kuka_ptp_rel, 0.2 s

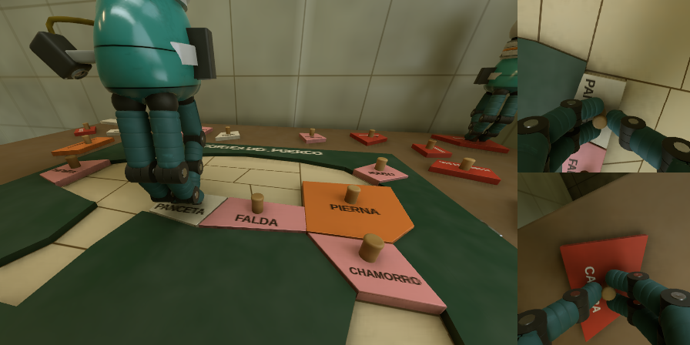R joints 98 72 -88 48 -73 80 28, 594 -512 25, 0 0 -100, -85 53 0, 2, tips 0 -10 145, 12 10 147, -12 10 147. L joints 100 53 -73 129 88 -88 -83, 351 76 33, 1 0 -100, 100 -2 1, 2, tips 0 10 145, 12 -8 146, -12 -10 146. Torso joints 426. Base. Head 0 28. Camera 193 0 133, 88 0 -47, 0 -100 0

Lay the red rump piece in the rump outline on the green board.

R: PTP_REL {A1 1.80, A2 0.69, A3 0.21, A4 0.33, A5 -0.40, A6 1.99, A7 -0.01}
R: GRIP(0.3)
R: SET_index({index_x 0.0, index_y -1.2, index_z -0.1})
L: GRIP(0.0)
L: SET_thumb({thumb_x 0.0, thumb_y 2.8, thumb_z 1.0})
L: SET_index({index_x 0.0, index_y -1.1, index_z 0.5})
L: SET_middle({middle_x 0.0, middle_y -2.2, middle_z 0.8})
